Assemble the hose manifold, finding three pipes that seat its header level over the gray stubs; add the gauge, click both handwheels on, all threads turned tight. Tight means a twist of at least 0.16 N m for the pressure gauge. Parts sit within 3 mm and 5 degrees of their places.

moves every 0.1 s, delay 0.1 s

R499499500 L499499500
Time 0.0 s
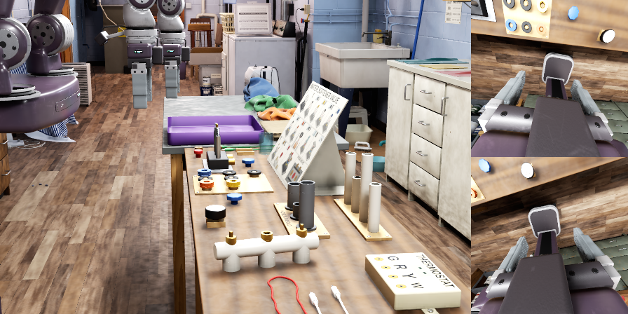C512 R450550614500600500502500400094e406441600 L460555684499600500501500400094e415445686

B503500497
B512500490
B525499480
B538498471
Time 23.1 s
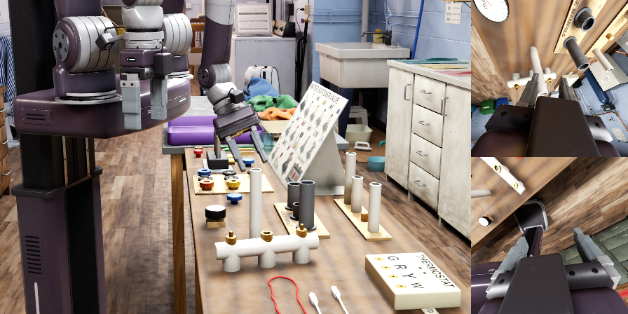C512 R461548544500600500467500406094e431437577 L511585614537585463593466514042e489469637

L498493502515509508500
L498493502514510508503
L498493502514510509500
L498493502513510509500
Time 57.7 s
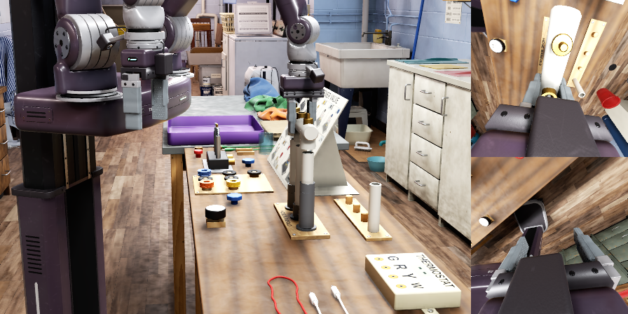C512 R462548544500600500467500406094e431438577 L540571633500600501600500509035e506454648

hold
hold
hold
L499499500
L499501500
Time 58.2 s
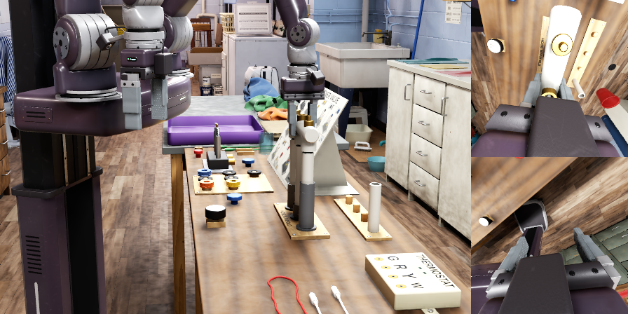C512 R461548544500600500467500406094e431438577 L540571633501600501600499509035e506455648

L498503500
L498504501
L498505501
L499505501
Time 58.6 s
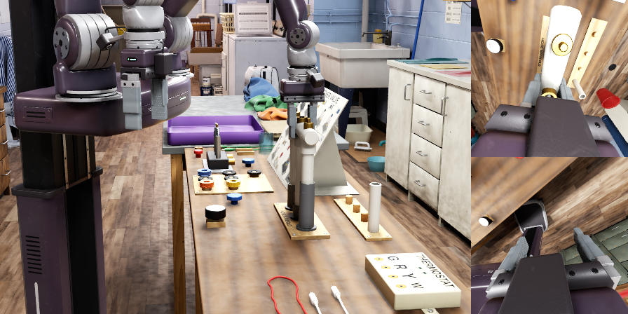C512 R461548544500600500467500406094e431438577 L539573633501600501600499509035e507456647

L499504500
L499503500
L499504500
L499504501
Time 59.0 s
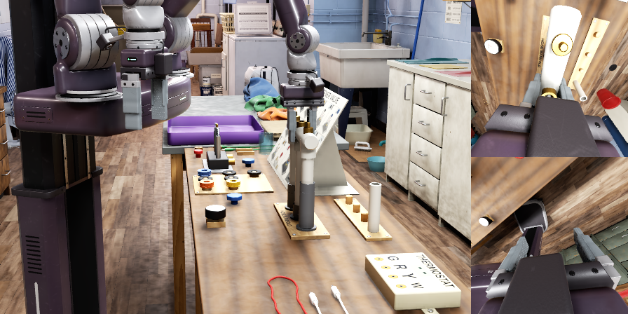C512 R461548544500600500467500406094e431438577 L539575633500600501600499509035e508457647

L499504501
L499504501
L499504500
hold
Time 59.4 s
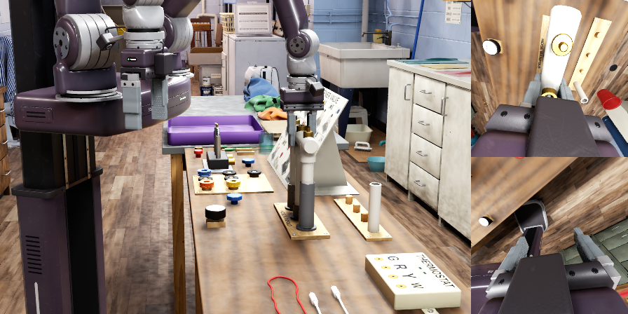C512 R461548544500600500467500406094e431438577 L539577633500600501600500509035e510459646

L499503501500500500500
hold
hold
L499501501
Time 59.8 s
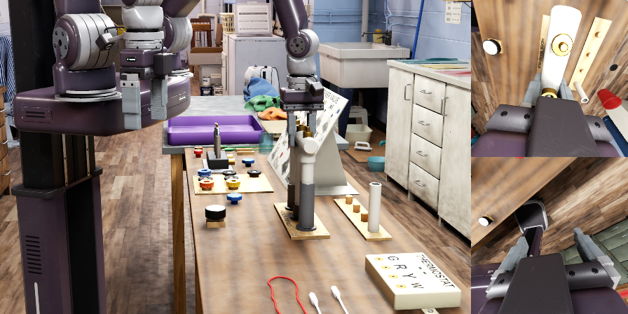C512 R461548544500600500467500406094e431438577 L539577633500600500600500508035e510459646

L499499501500500500523
hold
hold
hold
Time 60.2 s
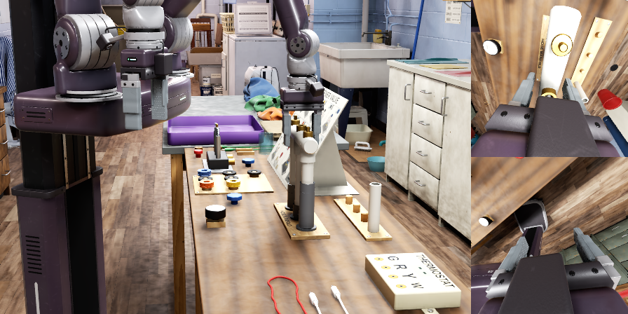C512 R461548544500600500467500406094e431438577 L539577633500600500600500508058e510459646

hold
hold
L500488500
L500475500
L498461501
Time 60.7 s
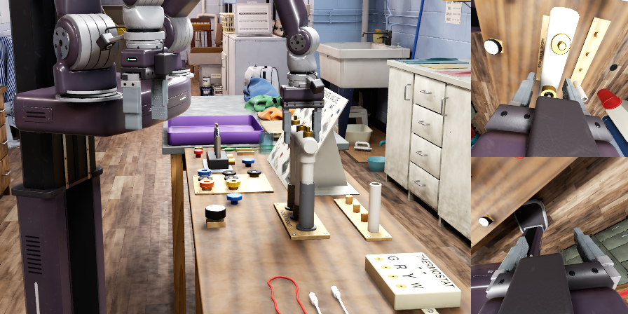C512 R461548544500600500467500406094e431438577 L539574633500600500600500508058e509458647

L495453502
L488451504
L479459508500500501503
L471488511
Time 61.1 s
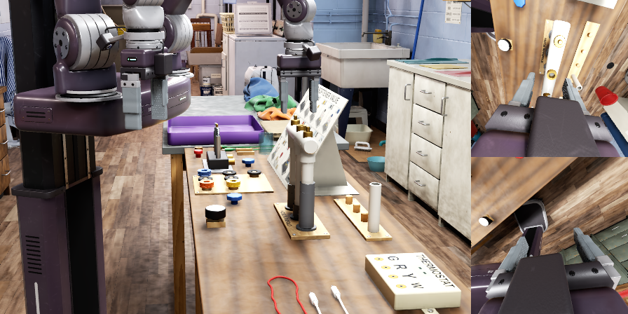C512 R461548544500600500467500406094e431438577 L536556634501600500600499508058e497447652

L465519512500500501504
L463537510
L464541507500500500500
L465542503
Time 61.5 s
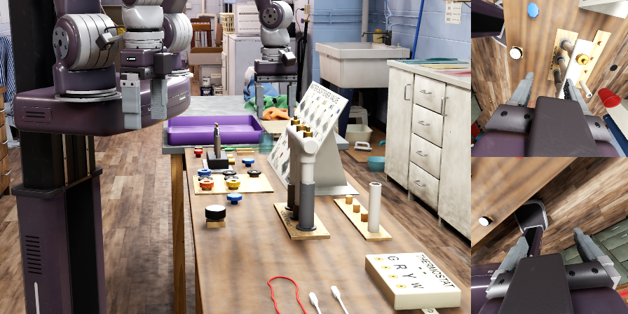C512 R461548544500600500467500406094e431438577 L522564638500600500600500508063e492445653

L465542499500500500505
L465542495
L466542492
Re500501500 L467542489e516538460
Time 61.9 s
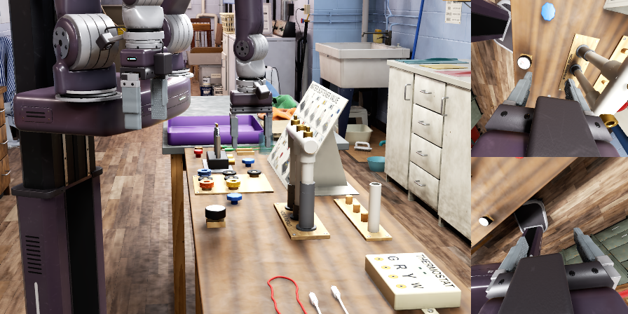C512 R461548544500600500467500406094e431438577 L506584637500600500600500508068e501458641

L467542489500500500504
L470539487
L473534486
L477528488
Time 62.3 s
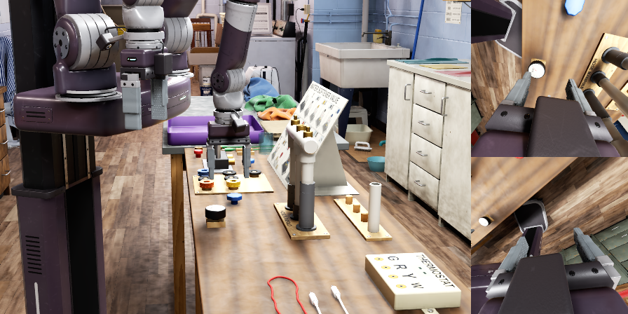C512 R461548543500600500467500406094e430438577 L495599633500600501600500508072e503471627

L482523490
L488516492
L492510495
L496505498
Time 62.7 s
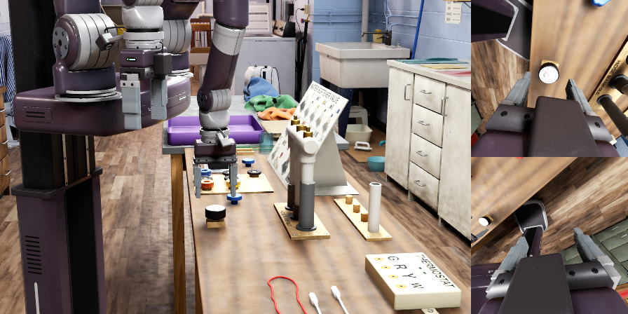C512 R461548543500600500467500406094e431438577 L488608629500600501600500508072e499482616

hold
hold
hold
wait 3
L501508500
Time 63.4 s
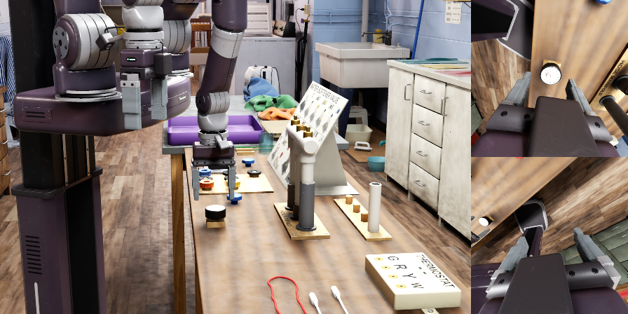C512 R461548543500600500467500406094e431438577 L488609629500600500600500508072e498484615

L502516500500500500492
L502520500
L501519500499500500496
L500515501
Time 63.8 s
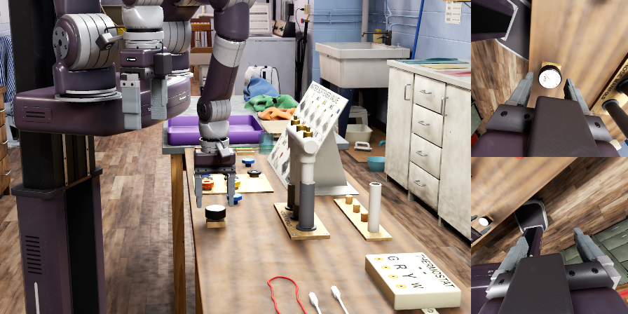C512 R461548543500600500467500406094e430438577 L489615628500600500600500508060e500492613

L500510501
hold
hold
hold
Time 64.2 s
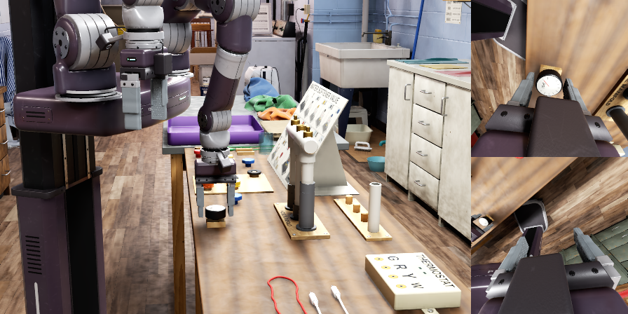C512 R461548543500600500467500406094e431438577 L489619628500600500600500508060e501495613

L499500501500500499460
L499500501500500499460
L500500501500500500460
L500499501500500500490
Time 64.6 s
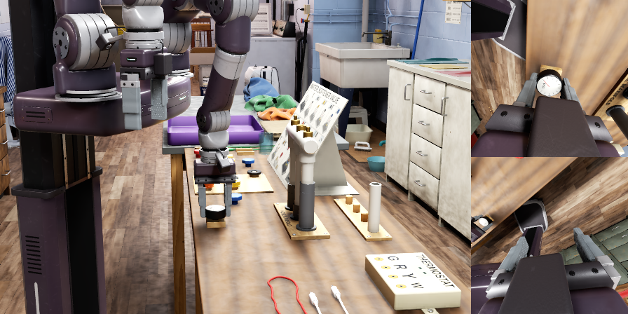C512 R461548543500600500467500406094e431438577 L489619628501600500600499508048e500495612

L500499501500500500490
L499499501500500500490
hold
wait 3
L500488500
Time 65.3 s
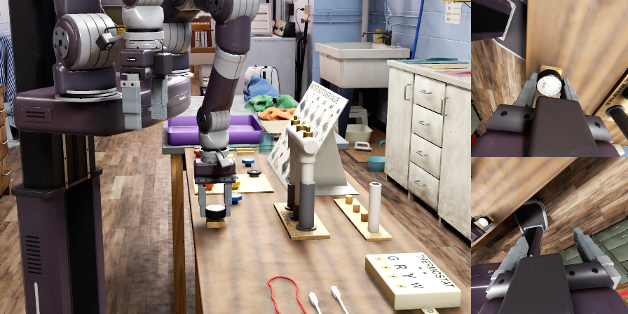C512 R461548543500600500467500406094e431438577 L489619628500600500600500508048e500495612

L501476501500498500500
L507463501500495500500
L515455502500493500500
L524453503500492500500
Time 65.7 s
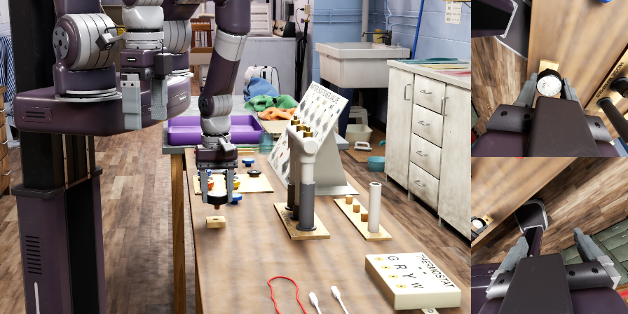C512 R461548543500600500467500406094e431438577 L492605628500600500599500514048e500480619

L531455504500491500500
L535456504501490500500
L537456504501490500500
L536456504500491500500e490465536
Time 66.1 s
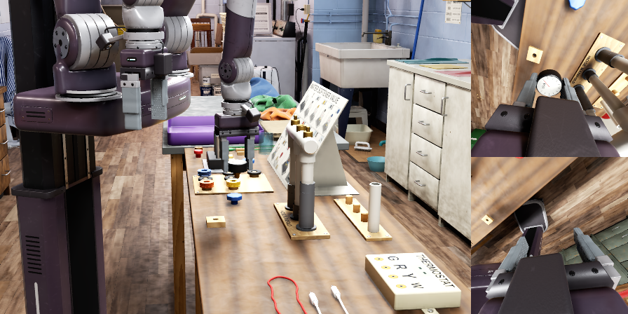C512 R461548544500600500467500406094e431438577 L503589630500600500597500526048e501464630

Re501500500 L535457504500491500500e486470534
L535457505501490500500e487475529
L537456504501490500500
L537456504501491500500
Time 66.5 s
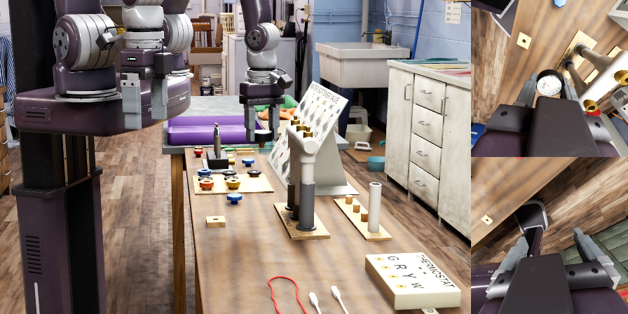C512 R461548544500600500467500406094e431438577 L518571631500600500592500539048e496451645

L536458504500491500500
L535460504500491500500
L533467504501492500500
L527486503501493500500
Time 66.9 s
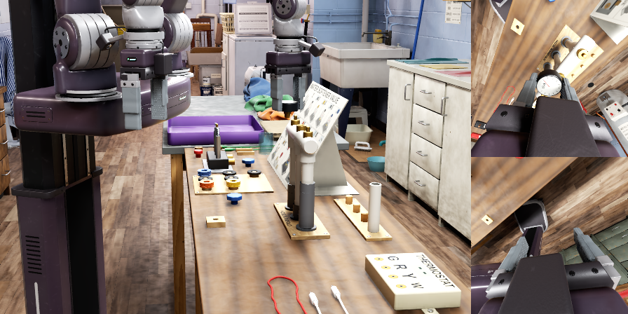C512 R461548544500600500467500406094e431437577 L533555632499600500586501550048e493445652

L520504502500494499500
L510514502500496499500
L503513501500498499500
L500507500500499500500
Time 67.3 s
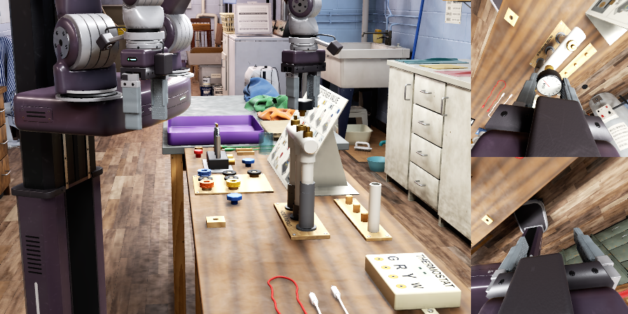C512 R462548544500600500467500406094e431437577 L540557632500600500582500557048e498448652

hold
L499499501
hold
hold
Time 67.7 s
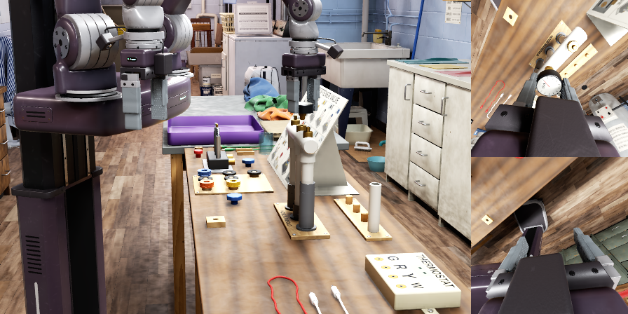C512 R461548544500600500467500406094e431437577 L540557632499600500582500557048e498448651

L499499500
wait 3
L498504501500500499500
L498509501
L498509500
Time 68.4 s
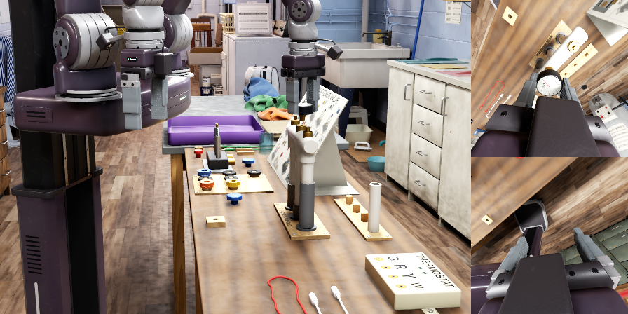C512 R461548544500600500467500406094e431437577 L539559632500600500582500557048e499449651

L499507500
L499506501
L499505501
hold
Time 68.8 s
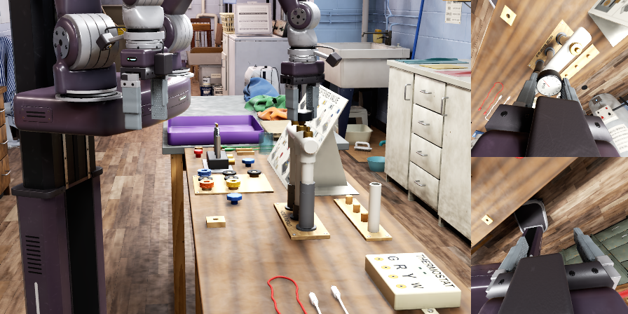C512 R461548544500600500467500406094e431437577 L539562632501600500582499557048e501450650

hold
hold
L499501500500521500500
L499501500500543500500
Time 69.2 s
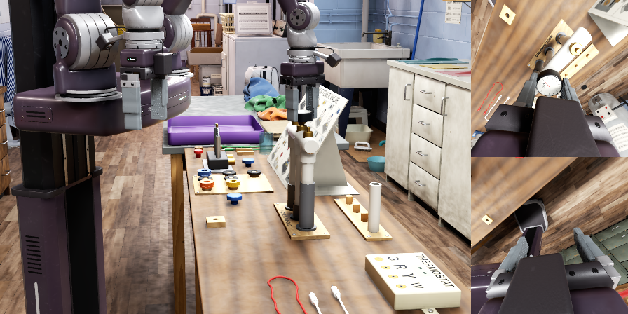C512 R461548544500600500467500406094e431437577 L539562632501600500584499555048e501450650

L499501501501554501500
L499501501501555501500
L499501501501555500500
L499501501501555500500
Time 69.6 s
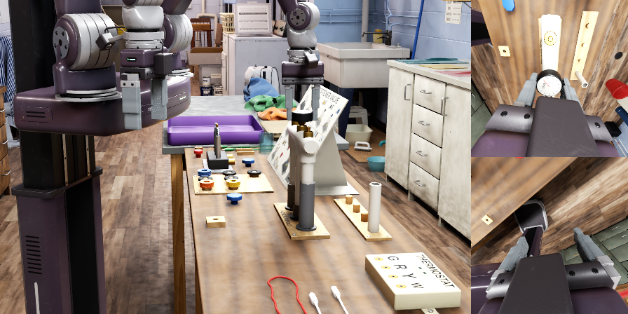C512 R461548544500600500467500406094e431437577 L539562632501600500598499483048e501450650

L499501501501555500500
L499501501501555500500
L499501501501555500500
L499501500501555500500
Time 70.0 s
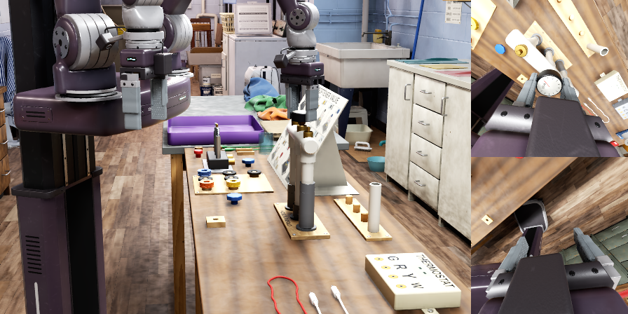C512 R461548544500600500467500406094e431437577 L539562632501600500557499418048e500450650

L499501500501554500500
L499501500502554500500
L500501500502555500500
L500501500502555500500
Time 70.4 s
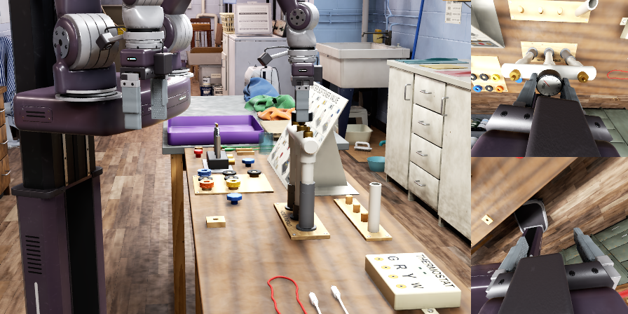C512 R461548544500600500467500406094e431437577 L539562632501600499483499401048e500450650

L500502500502555500500
L500502500502555499500
L500502500502555499500
L500502500501555499500
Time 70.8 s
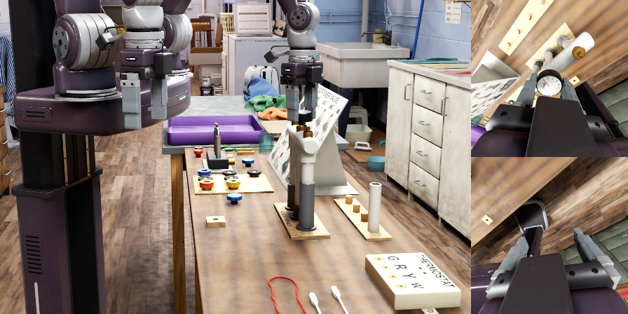C512 R461548544500600500467500406094e431437577 L539562632500600499418500442048e501450650

L500502500501554500500
L500502500501554499500
L500502500501555499500
L500502500500555499500
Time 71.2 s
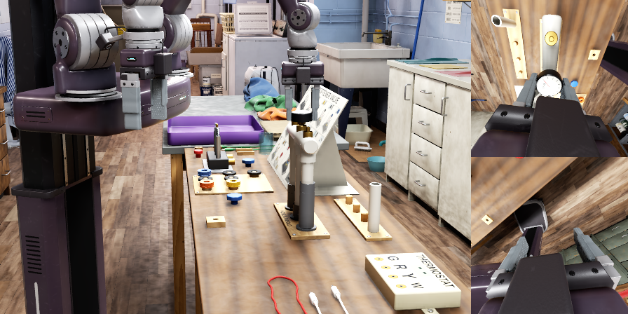C512 R461548544500600500467500406094e431437577 L539562633500600500401500516048e501451650

L500502500500555500500
L500502500500555500500
L499502500500555499500
L499502500500555499500
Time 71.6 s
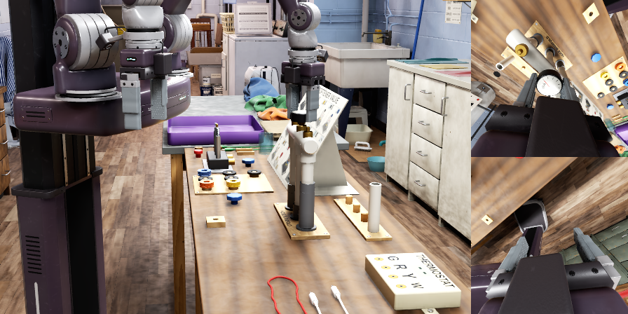C512 R461548544500600500467500406094e431437577 L539562632500600501441499581048e501451650

L499502500499555500500
L499502500499551500500
L499502500499533500500
hold
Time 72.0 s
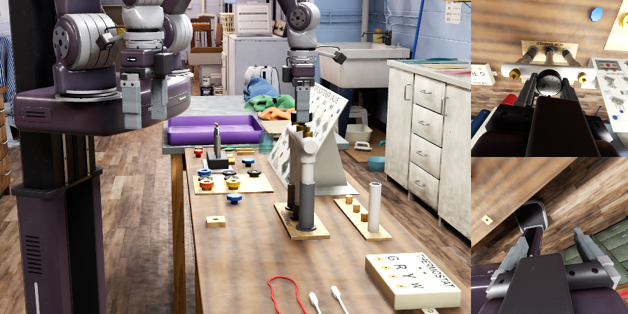C512 R461548544500600500467500406094e431437577 L539563632501600501511499599048e500451650

hold
hold
L500499500500500500500
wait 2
L499499501
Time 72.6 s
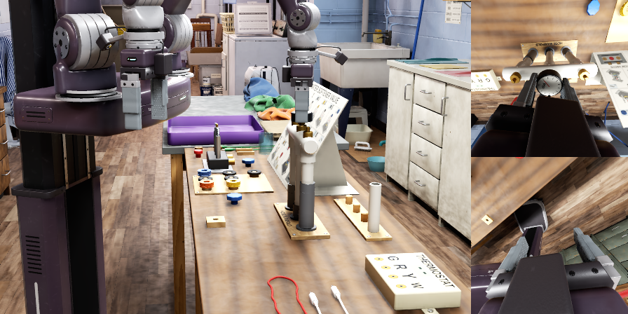C512 R461548544500600500467500406094e431437577 L539563632500600501516499599048e500451650

L499499501500500500513
hold
hold
hold
hold
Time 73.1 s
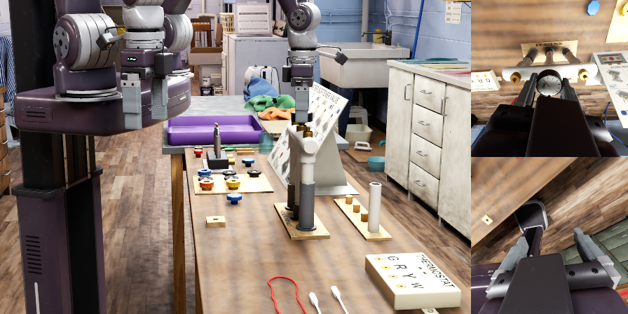C512 R461548544500600500467500406094e431437577 L539563632500600501516499599054e500451650

hold
L499500500500499499500
L499501500499485499500
L499501500498464500500
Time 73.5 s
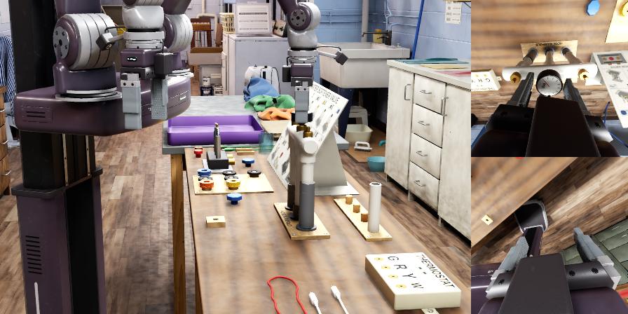C512 R461548544500600500467500406094e431437577 L539563632501600501513499599061e500451650

L499501501498449500500
L499500501499445500500
L499500501500445500500
L499499500500445500500
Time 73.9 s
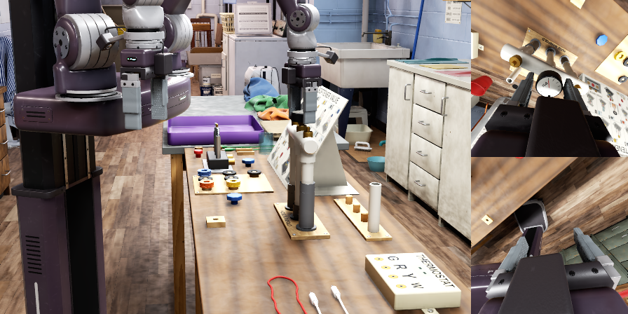C512 R461548544500600500467500406094e431437577 L539563632501600500454500589061e500451650

L499499500500445500500
L499499500499445500500
L499500501499445500500
L499500501499445500500
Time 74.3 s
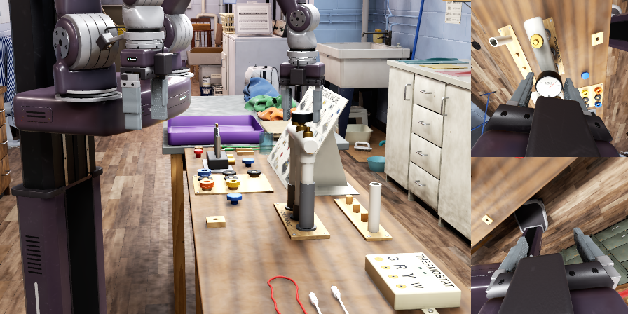C512 R461548544500600500467500406094e431437577 L539563632501600500402501519061e500451650

L500499501500445500500
L500499500500445500500
L499499500499445500500
L499499500499445500500
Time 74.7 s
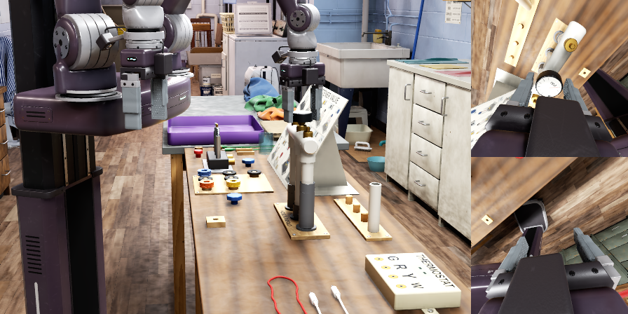C512 R461548544500600500467500406094e431437577 L539563632501600501412501452061e500451650

L499499501499445500500
L499500501499445500500
L499500501499445500500
L500499500500446500500
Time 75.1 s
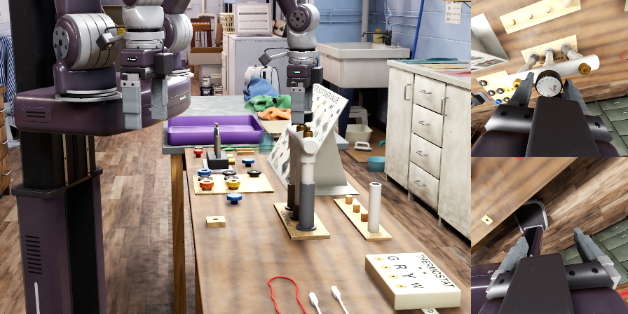C512 R461548544500600500467500406094e431437577 L539563632501600500474500404061e500451650

L499499500500445500500
L499499500499445500500
L499499501499445500500
L499499501499445500500
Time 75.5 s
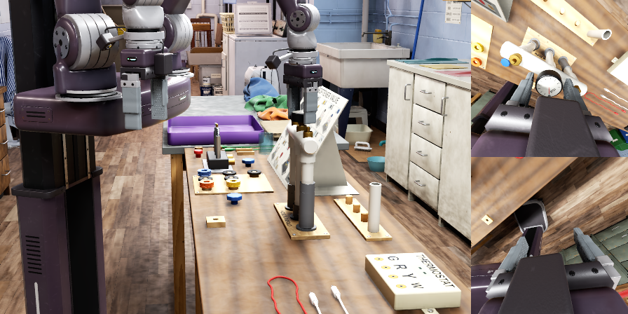C512 R461548544500600500467500406094e431437577 L539563632500600500559500419061e500451650

L499500501500445500500
L499500500500446500500
L500500500500461500500
L500499500499482499500
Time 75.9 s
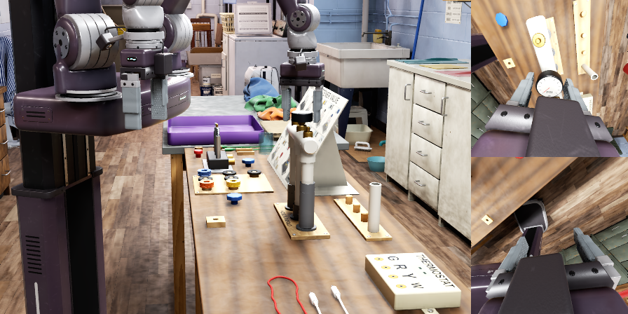C512 R461548544500600500467500406094e431437577 L539563632500600501599500483061e500451650

hold
L499499501500500500460
L499499501500500500460
L499499500500500500460
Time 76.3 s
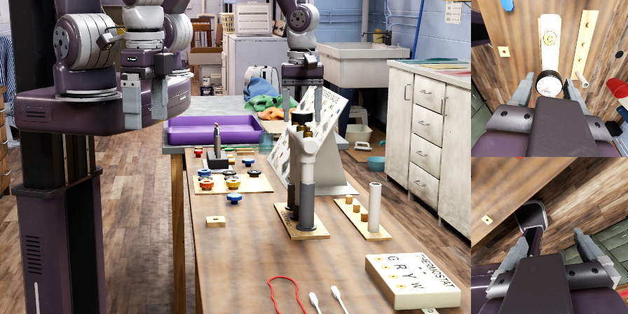C512 R461548544500600500467500406094e431437577 L539563632500600500600500491059e500451650

L499499500500501500490
L499499501500501500490
L499499501500516500490
L499499500500537500500
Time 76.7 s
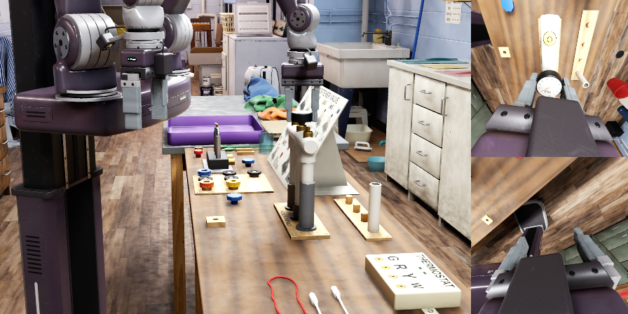C512 R461548544500600500467500406094e431437577 L539563632500600500599500489048e500451650

L499499500501551500500
L499499500501555500500
L499500501501555500500
L500500501501555500500
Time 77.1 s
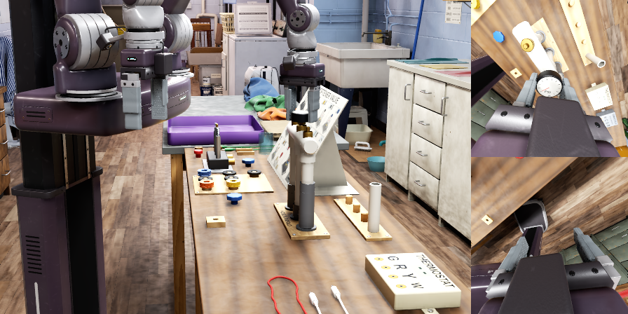C512 R461548544500600500467500406094e431437577 L539563632501600500567500426048e500451650

L499499500501555500500
L499499500501555500500
L500500500501555500500
L500500501501555500500
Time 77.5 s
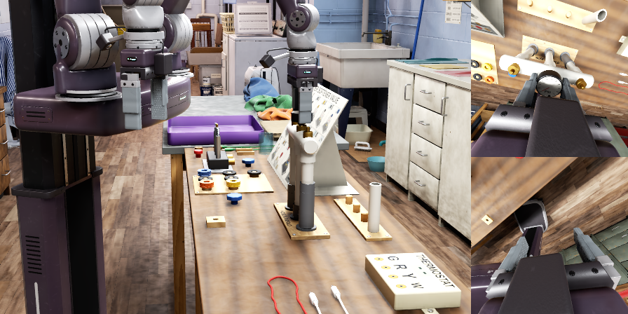C512 R461548544500600500467500406094e431437577 L539563632501600500504500400048e500451650

L500500500501555500500
L499500500501555500500
L499500500501555500500
L499500500501555499500
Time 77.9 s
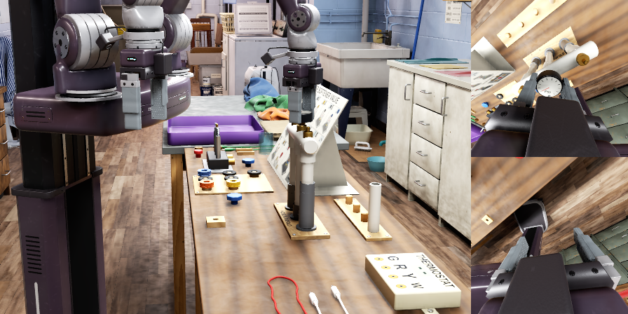C512 R461548544500600500467500406094e431437577 L539563632500600500431500427048e500451650

L500500500501555499500
L500500500501555500500
L500500500501555500500
L500500500500556500500
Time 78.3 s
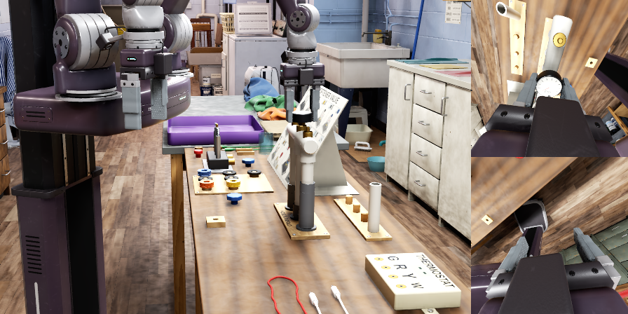C512 R461548544500600500467500406094e431437577 L539563632500600500400500498048e500452650

L499500500500556500500
L499500500500555499500
L499500500500555499500
L499500500500555500500
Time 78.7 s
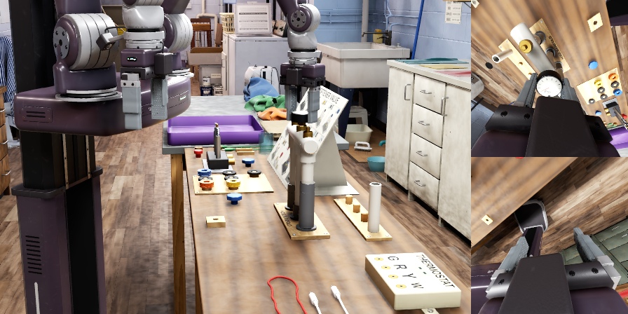C512 R461548544500600500467500406094e431437577 L539563632500600500429500570048e500452650

L499500500500555500500
L499500500500554500500
L499500500500539500500
L499500500500518500500
